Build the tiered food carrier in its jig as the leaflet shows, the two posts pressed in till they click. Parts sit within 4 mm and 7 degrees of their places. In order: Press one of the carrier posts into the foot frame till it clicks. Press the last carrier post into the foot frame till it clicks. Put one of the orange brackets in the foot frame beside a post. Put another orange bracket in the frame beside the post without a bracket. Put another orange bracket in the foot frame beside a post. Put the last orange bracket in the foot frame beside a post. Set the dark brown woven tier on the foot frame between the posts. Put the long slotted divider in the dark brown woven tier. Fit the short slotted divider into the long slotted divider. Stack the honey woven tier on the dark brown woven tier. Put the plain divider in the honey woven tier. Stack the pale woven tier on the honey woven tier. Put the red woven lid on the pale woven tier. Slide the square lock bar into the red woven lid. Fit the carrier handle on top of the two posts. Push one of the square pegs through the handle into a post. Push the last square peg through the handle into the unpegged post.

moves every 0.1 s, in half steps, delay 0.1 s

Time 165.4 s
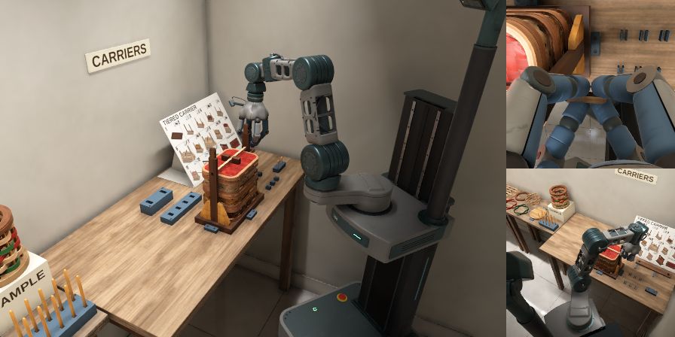C529 R500657582494599489595509529010t500486656i514500656m500515656r485500656e544576533

R500500500t499515492i478499487m498476485r526499484
R499500497500498500500t499515492i478499487m497476485r526499484
R496500494t499515492i478499487m497476485r525499484
R495500491t499515492i478499487m497476485r525499484
R495500491t499515492i478499487m497476485r525499484
R497500492t499515492i478499487m497476485r526499484
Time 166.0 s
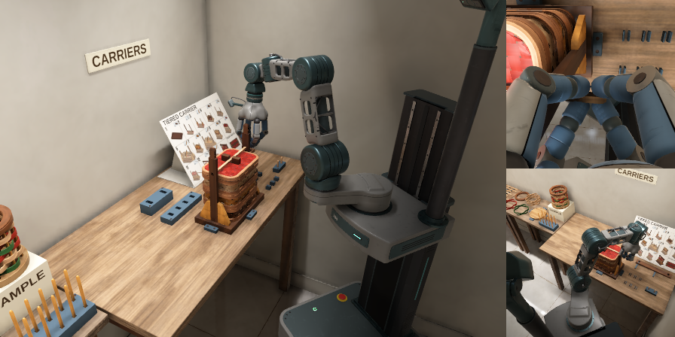C529 R499657581494599489595509530010t500486656i514500656m500515656r485500656e544576532

R497500492t499515492i478499487m497476485r526499484
R495500491t499515492i478499487m497476485r526499484
Rt499515492i478499487m497476485r526499484
R499500497t499515492i478499487m497476485r525499484
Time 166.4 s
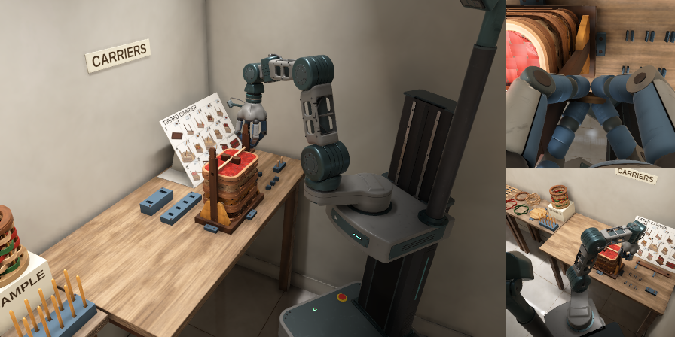C529 R498657579494599489595509530010t500486656i514500656m500515656r485500656e544576531

Rt499515492i478498487m497476485r525499484
Rt499515492i478498487m497476485r525499484
Rt499511494i483499490m498481489r520499488
R499500497t500504498i494500497m499494497r507500497
Rt500499500i501500500m500501500r499500500
Rt500497500i503500500m500503500r497500500
R500500500t500495500i505500500m500505500r495500500
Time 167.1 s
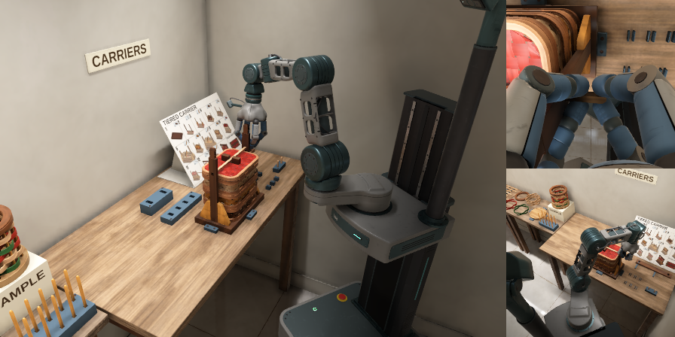C529 R498657579494599489595509530014t500484657i516500657m500517657r483500657e544576531

R504500506497500501500t500489500i511500500m500511500r489500500
R507502514492500503500t500488501i512500501m500511501r488500500
R512502527487502505500t500492501i508500501m500507501r491500500
R517504536483502508500t500498500i503500500m500502500r497500500
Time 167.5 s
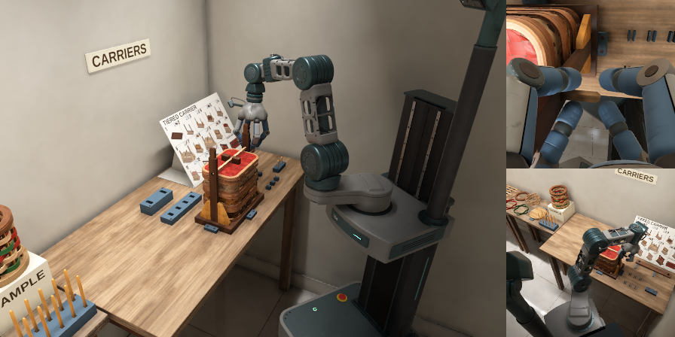C529 R499657581493599485595512530035t500473657i526500657m500527657r473500657e544576533

R520504539480500511500t500501500r501500500
R520504539480500511500
R513504536483500510500i500500501
R503504528486500507500
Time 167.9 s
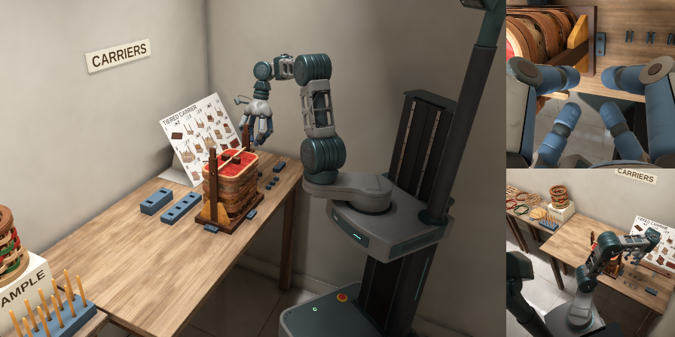C529 R503657589486595473594522527036t500473657i528500657m500527657r472500657e546578549

R490504518
R482504512
R482502505
R489500504
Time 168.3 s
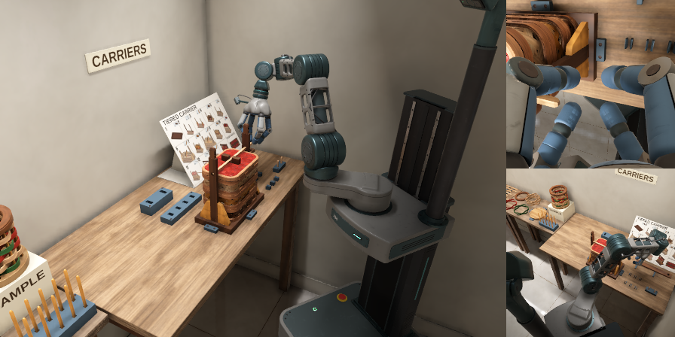C529 R500658592484594468593525526036t500473657i528500658m500527657r473500657e546581560

hold
hold
hold
R497500492
R494498484
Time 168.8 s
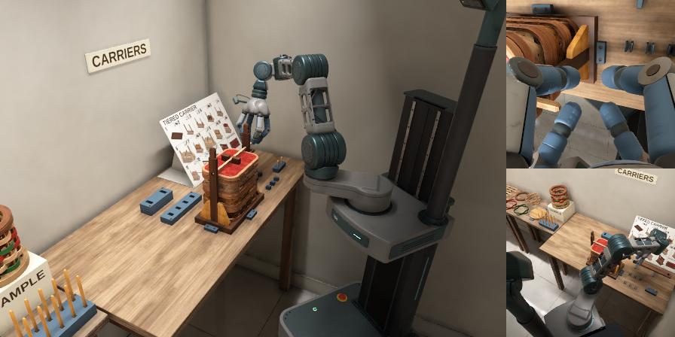C529 R500658592484593468593525526036t500473657i528500658m500527657r473500657e546581561

R492498479
R491498481
R491498481
R490498483
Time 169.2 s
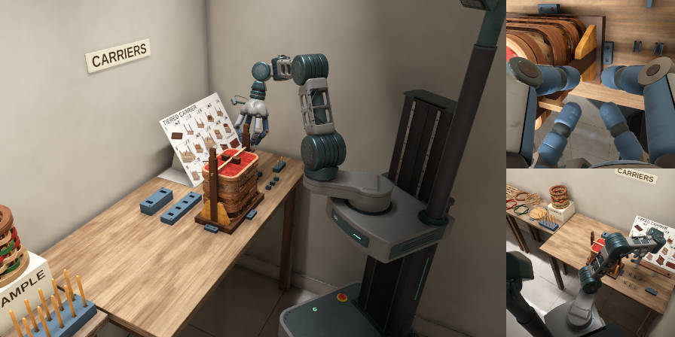C529 R498658588484593468593525526036t500473657i528500658m500527657r473500657e545580558

R494500489
hold
hold
hold
R503498508t500494500i506500499m500506500r494500500
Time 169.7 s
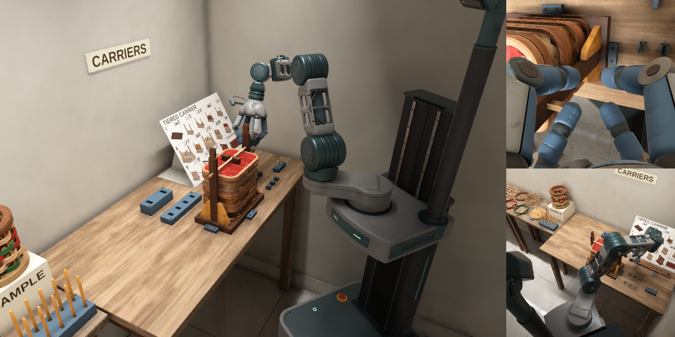C529 R497658587484593468593525526036t500473657i528500658m500527657r473500657e545580556

R508498517502500501500t500486500i514500499m500514500r486500500
R512498533511500496500
R513498545522498490500i509500500e486510472
R503510554526484491500
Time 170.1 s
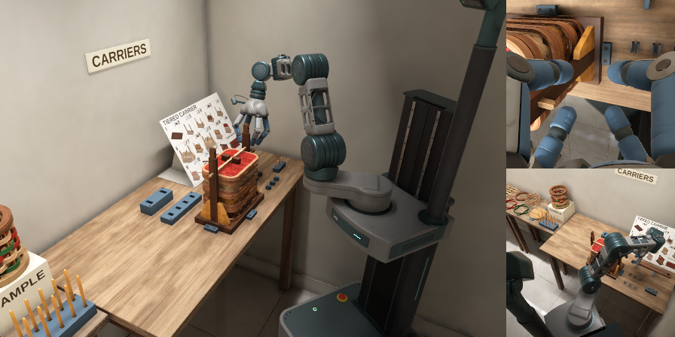C529 R498658591485595471593523527057t500462657i538500657m500538657r462500657e545580557

R492524560526468496500
R484538572522448501500
R478548576518434504500
R475558578515428505500
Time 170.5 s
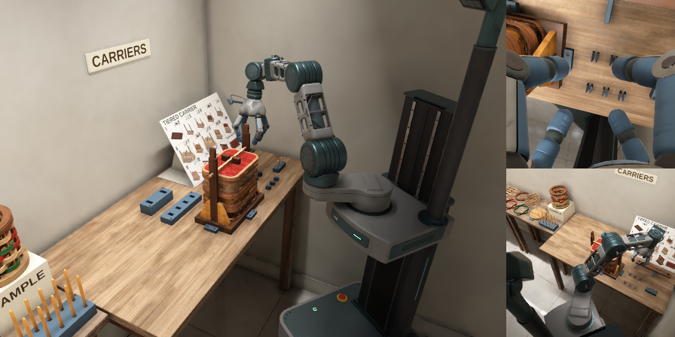C529 R498662603492598485585515550064t500459657i541500657m500541657r459500657e539586555

R473566578515426506500
R473570573514424504500
R473572571514426504500e465594539
R474570565514426502500e465596531
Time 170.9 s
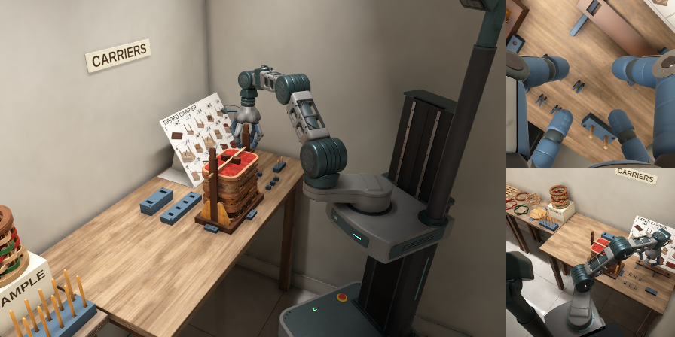C529 R493676620495599490547511587064t500459657i541500657m500541657r459500657e532601566

R475566557513426501500e469594526
R477558549512428498500
R480548541510432498500
R484534526507448499500
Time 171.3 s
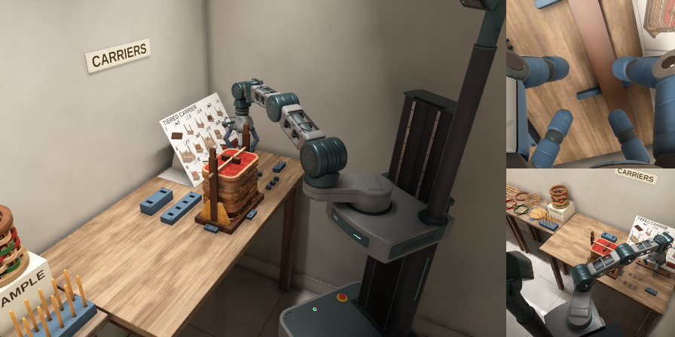C529 R488689632499600496496504600064t500459657i541500657m500541657r459500657e526620573

R490522518506466501500
R494510508504484500500
hold
hold
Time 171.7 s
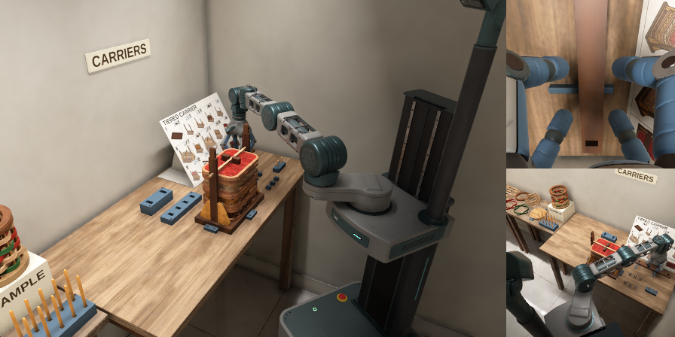C529 R486695637500600499469501595064t500459657i541500657m500541657r459500657e523628575

R502498501500500500500
hold
R500500500
hold
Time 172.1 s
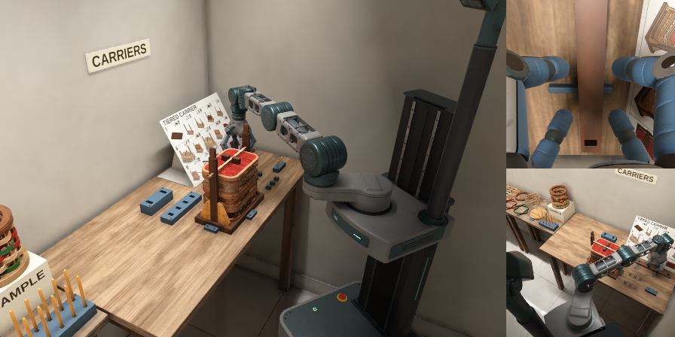C529 R486694637500600499469500595064t500459657i541500657m500541657r459500657e523627575

R500506500
R499510502
R501518503
R502526501
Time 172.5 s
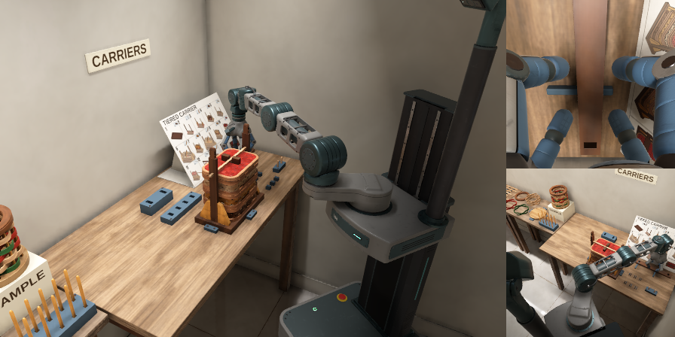C529 R486696637500600500469500595064t500459657i541500657m500541657r459500657e523628575

R501534498
R500534500
R500526500502500501500
R500516500
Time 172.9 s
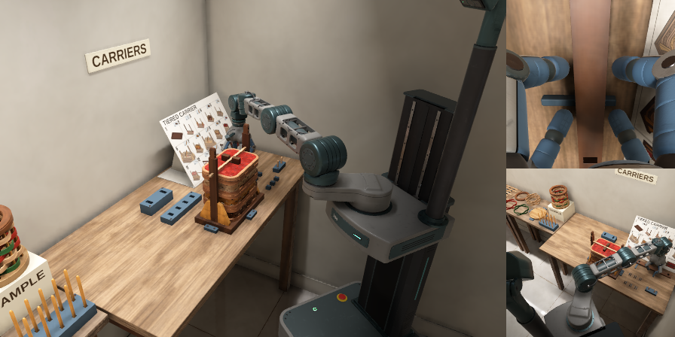C529 R486703637500600499469501595064t500459657i541500657m500541657r459500657e522631575

R500506500
hold
R500502500
Rr499500501
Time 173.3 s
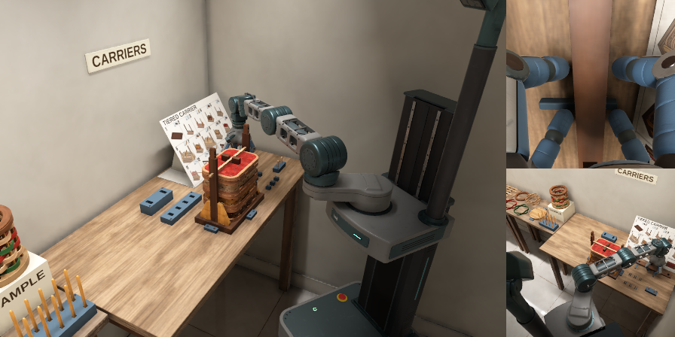C529 R486704637500600500469500595064t500459657i541500657m500541657r459500657e522631575

Rt500505500i495500500m500496500r503500501
hold
R500504500500498500500t500505500r504500500
Rt500505500i495500500m500496500r505500500
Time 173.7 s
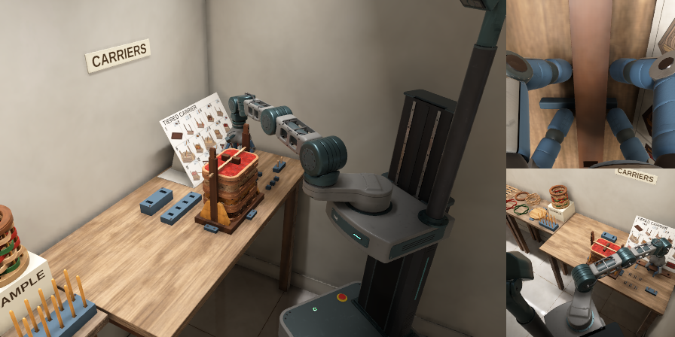C529 R486704637500600500469500595056t500463657i537500657m500538657r460500658e522631575

R498504499t500505500i496500500m500496500r505500500
Rt500505500i495500500
Rt500499500i501500500m500496500r505500500
Rm500501501r505500500
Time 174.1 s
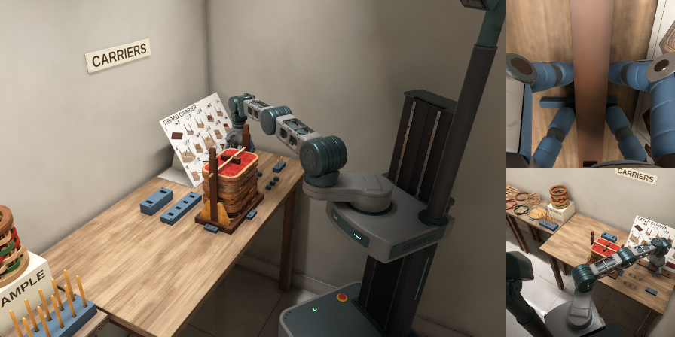C529 R486704637500600501468500595049t500467658i535500658m500535657r462500658e522631575

Rr505500500
Rm500502500r506500500
R498504499
R498496499r506500500
R497482497t500501500i498500500m500498500r503500499e503496497
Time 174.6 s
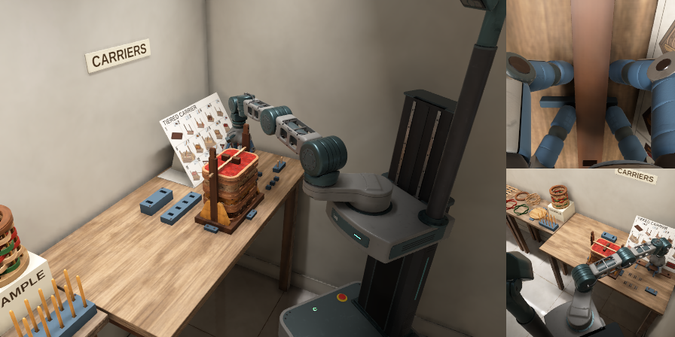C529 R487704637501600501468500595052t500465658i536500658m500536657r466500658e522631575

R494458484t500509497i487500496m500486496r512500495e498488488
R491438470t500516493i476500490m500475490r523500489
R482420455500500500500t500519491i471500486m500469485r530500485
R482416442t500513494i479500489r528500486e494444454
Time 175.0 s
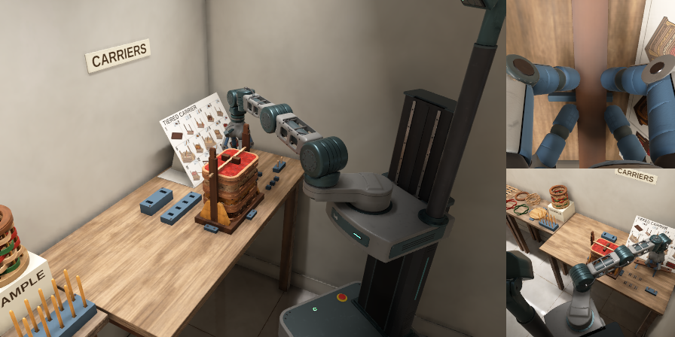C529 R485694633500600501468499595039t500476653i522500652m500534657r471500656e522628571

R480408437t500505498i491500495e496426450
R482408431t500500501i499500501r523501488e499422447
R483412429i502500502m500468485r522502488e502418446
R484416426498502499500r522502488e509416445
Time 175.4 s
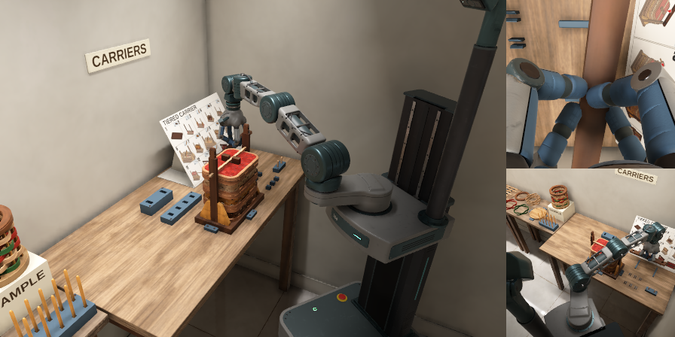C529 R480675619500600501468499595035t500482651i508500646m500536657r474500655e521614561

R485418424t500503499i500500501e511424446
R489420421e514430443
R490422417e515440441
R493424416e518446443
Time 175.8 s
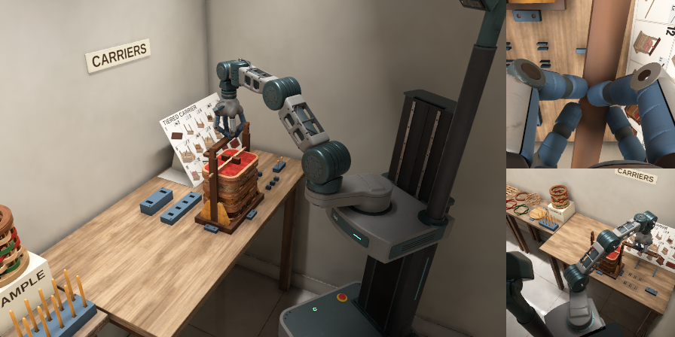C529 R477658603500600500469500595034t500483651i509500647m500536657r474500655e523598549

R495428415t500501499i500500499e523450442
R499430412e522456440
R502434409e519470436
R504438406e520478434
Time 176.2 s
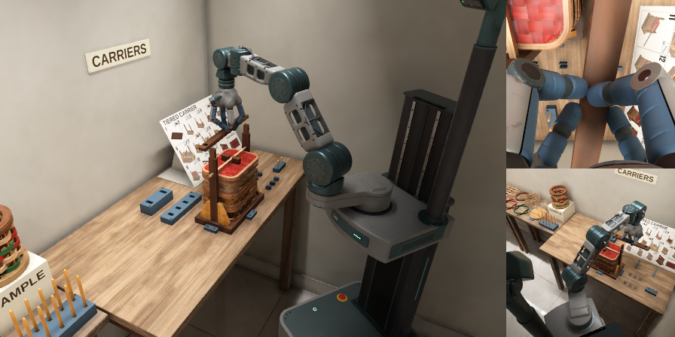C529 R476643584500600500469500595034t500483651i509500646m500536657r474500655e527587535

R509442404e524478434
R514446402e530476432
R518454399
R520464400
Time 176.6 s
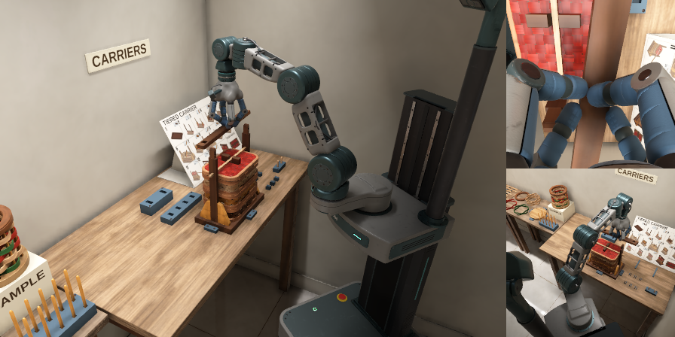C529 R478631563500600500469500595034t500483651i509500646m500536657r474500655e532581521

R518476418500502500500
R513486440
R506498470r522501489
R502508490r522501489
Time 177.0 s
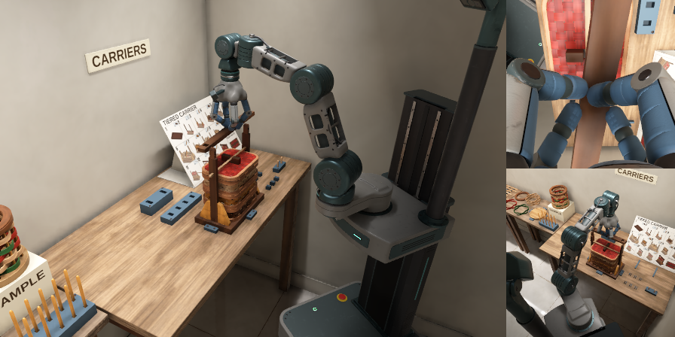C529 R482626547499600501470499595034t500483650i509500646m500536657r475500655e540577508

R500510500i500500501
R500504500
hold
hold
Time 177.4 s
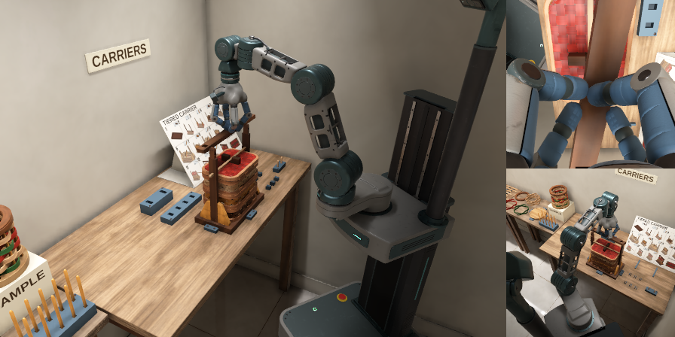C529 R482628547500600500470500595033t500484650i509500647m500536657r475500655e540577507

R500496500501498503500
R500492500504498506500i500500499
R499488497507498509500e512500481
R503488499506500511500e510506476
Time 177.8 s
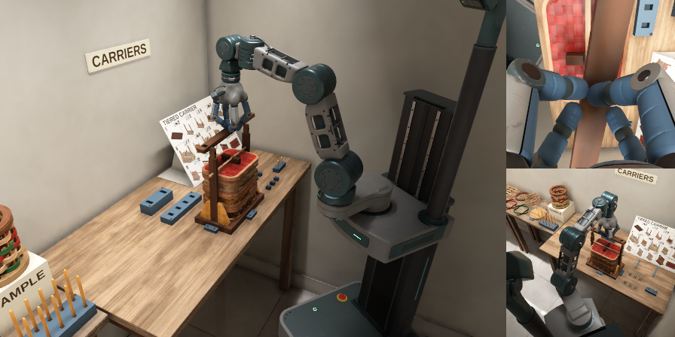C529 R481627547497600502469497595033t500484650i509500647m500536657r475500655e541577506

R504488502503500512500e500512476
R504494502502500512500e489520484
R506500501498498510500i500500501
R507504499497496507500
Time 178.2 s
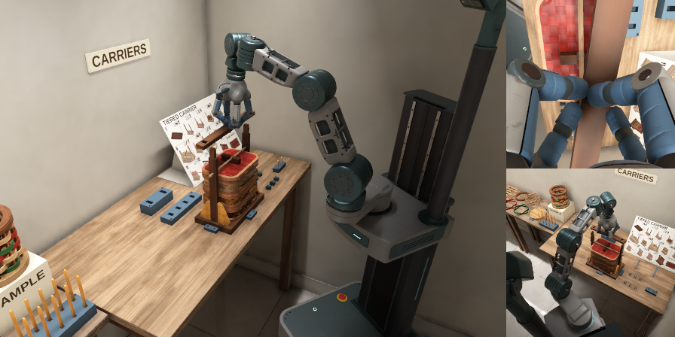C529 R482625547488599503469493595033t500484650i509500646m500536657r475500655e541580502

R506504501493494506500
R506506502492490503500
R507508505494486504500
R507508503494486504500i500500499
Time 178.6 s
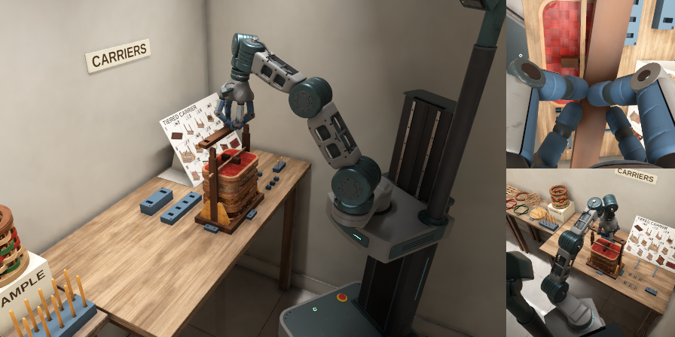C529 R483626547484599498464496593033t500484650i509500647m500536657r475500655e539585504

R507506503495486502500
R505506504496488500500
R504506502498490499500
R504502500500494500500
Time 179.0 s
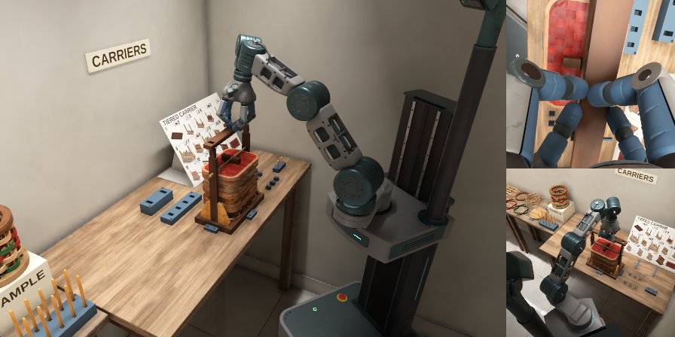C529 R484627548482598493455498589033t500484650i509500646m500536657r475500655e538589506

R502500501
Ri500500501
hold
hold
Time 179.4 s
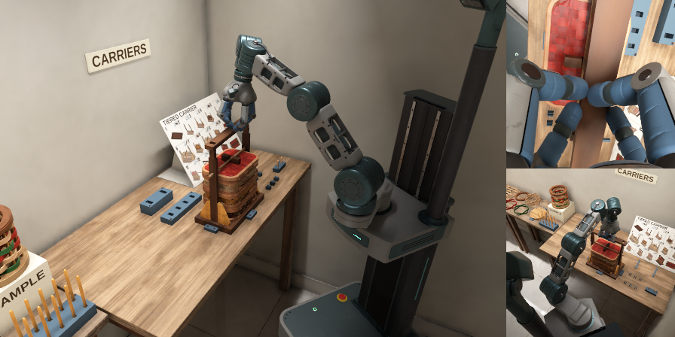C529 R484627548482598493454498589033t500484650i509500647m500536657r475500655e538589506

R500502500498500504500
R500504500497502507500
R502504501i500500499
R502506501497500501500
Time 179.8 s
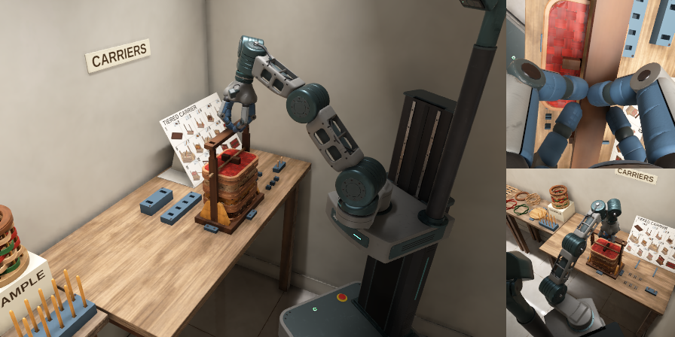C529 R484628548479597492454498589033t500484650i509500647m500536657r475500655e538591507

R500508500
R500510500
R500512500
R500514500
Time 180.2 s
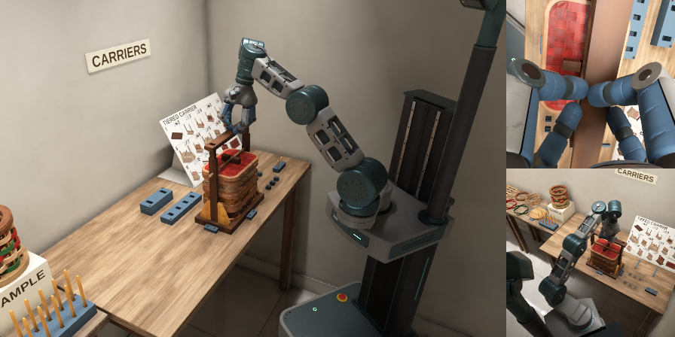C529 R485630548479597491454499589033t500484650i509500646m500536657r475500655e538592507

R500516500i500500501
R500518500
R500522500
R500522500
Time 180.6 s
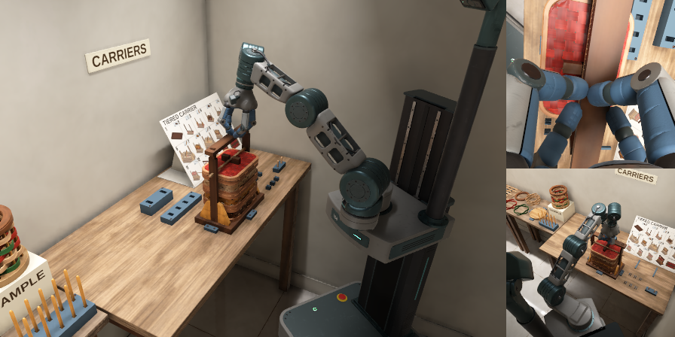C529 R485633548479597491454499589033t500484650i509500647m500536657r475500655e538594507

R500520500
R502516501i500500499
R500514500
R500508500
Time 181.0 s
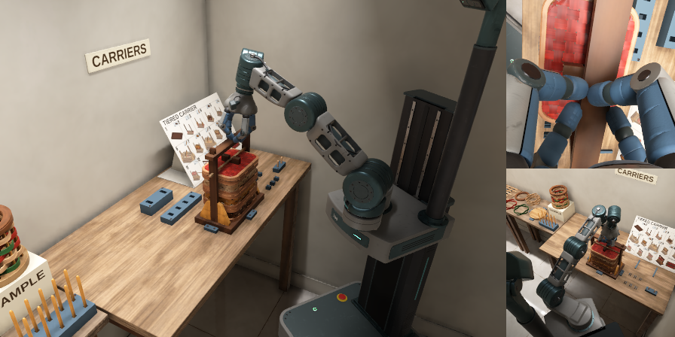C529 R485638548479597491454499589033t500484650i509500647m500536657r475500655e537597507

R500504500
hold
Ri500500501
hold
Rm500475490r516500492
Ri500500499m500491498r506500498
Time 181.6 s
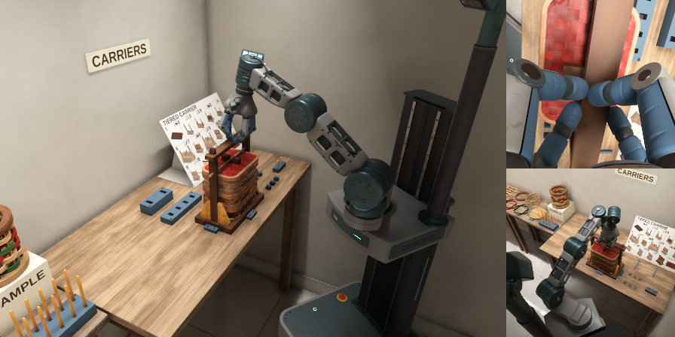C529 R485638548479597491454498589034t500484650i509500647m500536657r475500655e537598507

R500500500t500499500i501500499m500501500r499500500
R500498500t500497501i503500500m500503500r497500501
R499494502t500494501i505500501m500504499r495500500
R499484502t500486504i519500507m500506499r489500501
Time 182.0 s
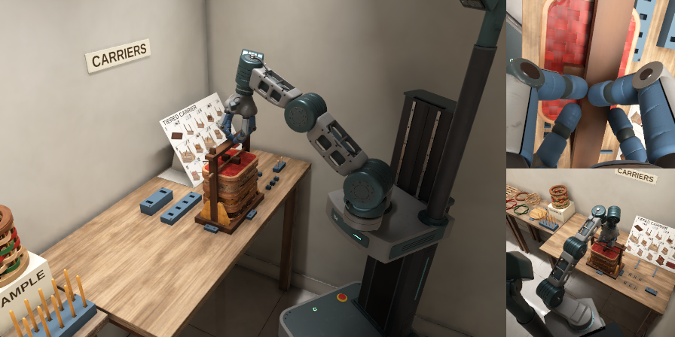C529 R485638548479597491454499589039t500482650i510500647m500540658r473500655e537598507

R500474500502500496500t500484505i522500508r487500501
R498466499504500491500t500486505i521500508m500501500r490500502
R498464499506500485500t500491503i514500505m500496500r496500501
R498468504508500482500t500495502i509500503m500495500r499500501
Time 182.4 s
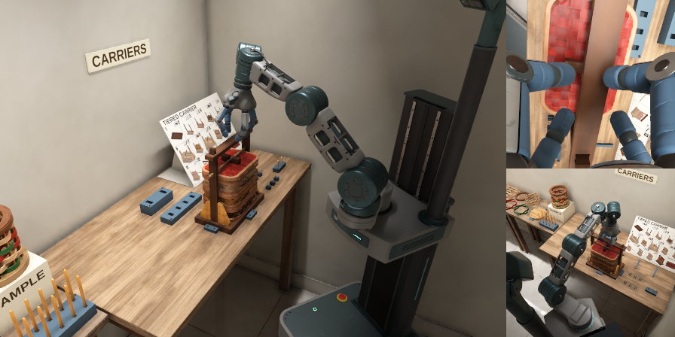C529 R485632548484598493454499589060t500465656i532500655m500544657r461500657e537592507

R501474507510500482500t500497501
R502482510508500486500i503500501
R503488508505500489500t500499500i502500501
R504492506504500491500t500499500
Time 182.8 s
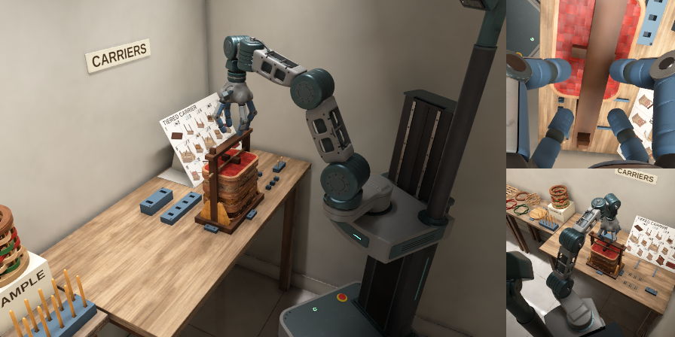C529 R485627550496600499454499589059t500461657i538500657m500540657r460500657e540580505

R506490507
R507480503505500504500
R506474496510500513500
R511474490514500519500e559470474
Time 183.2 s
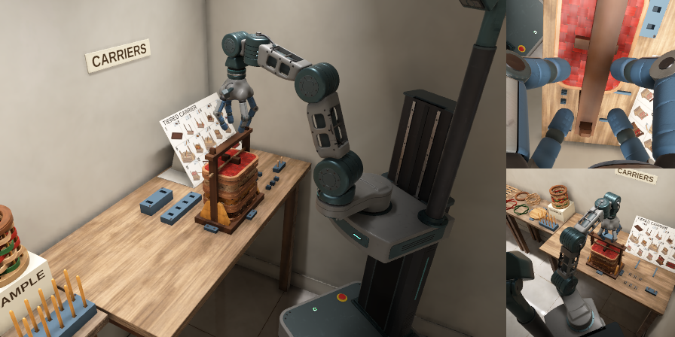C529 R486624551497600502454497589060t500461657i539500658m500540657r460500657e543576507

R519482486513500521500e573470468
R522490490513500521500
R529492478516500524500
R548488464522500534500
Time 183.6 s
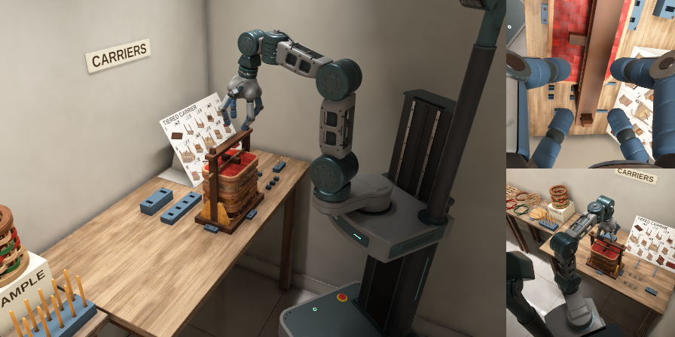C529 R489621548482598513456481587060t500461657i539500658m500540657r460500657e556571499

R566496470527496538500
R573512484528488532500
R570530504526482520500
R565544526525478509500e469532406
